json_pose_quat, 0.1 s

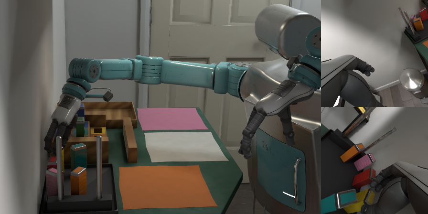R 707 -262 895, 22 -7 -97, 66 74 10, 42, tips 15 19 124, 21 75 126, 4 76 125. L 418 221 1043, 0 0 -100, -100 0 0, 96, tips 15 12 123, 21 -106 124, 4 -106 125. Base. Camera 1034 893 1416, -45 -83 -32, -88 47 4
{"right": {"position": [0.707, -0.262, 0.895], "rotation": [0.115, 0.360, 0.926, 0.008], "gripper": 0.042, "thumb": [0.015, 0.019, 0.124], "index": [0.021, 0.075, 0.126], "middle": [0.004, 0.076, 0.125]}, "left": {"position": [0.418, 0.221, 1.043], "rotation": [0.000, 0.707, -0.707, 0.000], "gripper": 0.096, "thumb": [0.015, 0.012, 0.123], "index": [0.021, -0.106, 0.124], "middle": [0.004, -0.106, 0.125]}, "base": [0.000, 0.000, 0.000]}

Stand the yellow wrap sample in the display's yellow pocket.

{"right": {"position": [0.707, -0.262, 0.889]}}
